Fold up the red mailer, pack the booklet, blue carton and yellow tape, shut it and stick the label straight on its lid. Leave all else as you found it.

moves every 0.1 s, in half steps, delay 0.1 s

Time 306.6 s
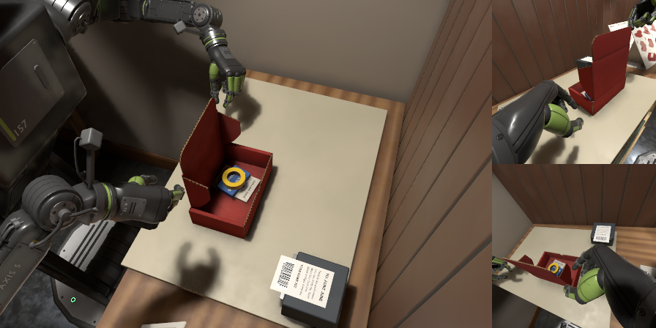C555 R456658354505568573593522472020t515523624i515572625m506543575r490540566l479539560e385647269 L474693435488585448431530565010t515472624i515436626m507457574r490460566l479461560e398671510

R537478604502498508500t500501500i500498500m500501500r500501500l501500500 L465532480499510438500t500497499i500505499r500500499
R535494606502500506500t501505499i501495499m500500499r500500499l500500499 L467532472495508436500t500491498i501511497m500500497r500500497l500499498
R535502606t500499500i499500500m500500501r500500501l500500501e586494582 L468534470495508436500t500499500i501503499m500500499r500500499l500499500
R531506595502500502500e568490573 L470536465493508434500t500494499i501505498m500500498r500500499l500500499
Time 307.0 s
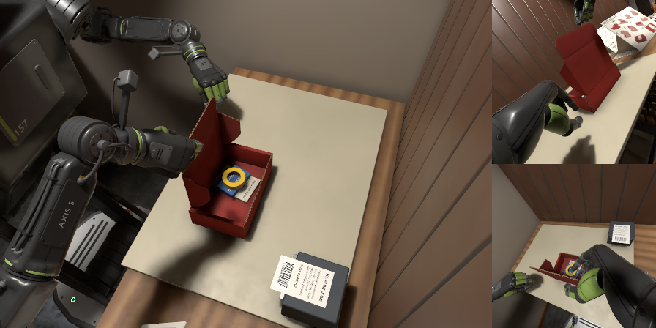C555 R464653376500567574592530473017t515525624i516569625m506544574r490540566l479539559e409645284 L468700432523583450456555571002t515467623i516443625m507456574r490460565l479461559e379683498

R526504575t500497501i499502501e549494560 L470536457493506438500t500503502i499493502m500500502r500500502l500501501
R514502541e528500539 L468532427496504458500t500502501
R503498512 L469526399499502482500l500500501e473518443
L470522383502502494500e491506476
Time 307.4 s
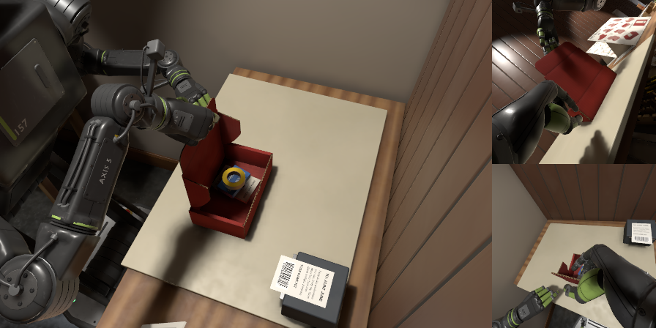C555 R470654393499566575591531474019t515523624i515571625m506543575r490540567l479539560e420644296 L463707422552565445485571569002t515466624i516441625m507457574r490460566l479461559e364693477

L470518389e502504492
L481510433e504504498
L493500476e504500502
L498498498
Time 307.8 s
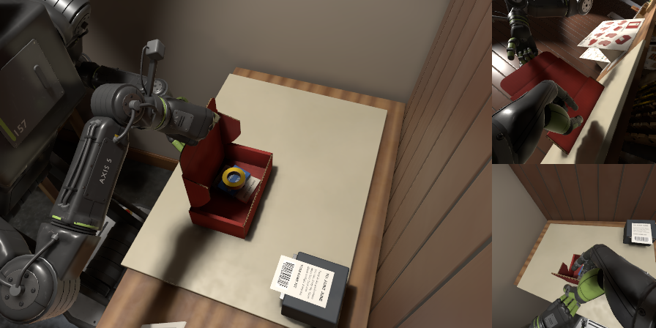C555 R470654392499566575591531474019t515523624i515571626m506543575r490540567l479539560e420644297 L458711402554564445487571569004t515467624i516439626m507456575r490460566l479461560e363694473

hold
R498502500t500502500i500498500
R498514500t500509498i501491498m500500499r500500499l500500499
R498528500500502500500t500504500i500496500
